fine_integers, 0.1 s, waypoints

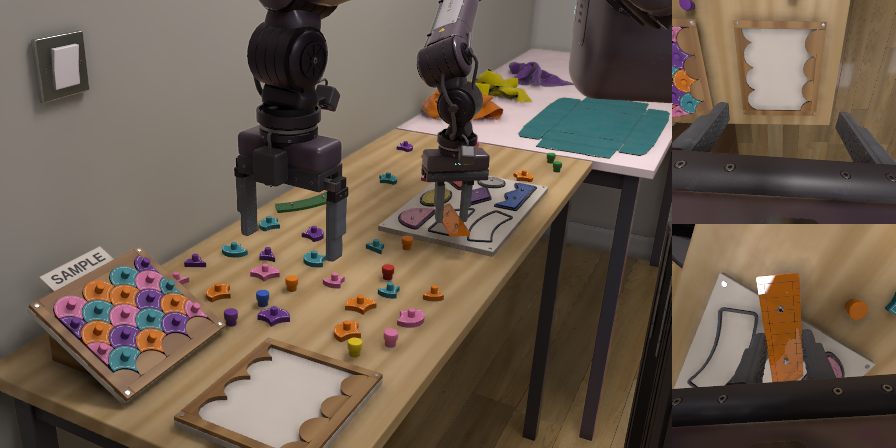R 303 -124 57, 0 0 -100, 94 33 0, 35. L 463 410 235, 0 0 -100, -93 36 0, 110. Base. Camera 251 1197 609, 18 -90 -40, -98 -20 1
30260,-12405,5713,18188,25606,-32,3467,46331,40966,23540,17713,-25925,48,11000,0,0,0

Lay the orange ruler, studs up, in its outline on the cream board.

30435,-16751,5686,22541,21804,19,0,46347,40967,23528,17699,-25884,58,11000,-51,-76,-4
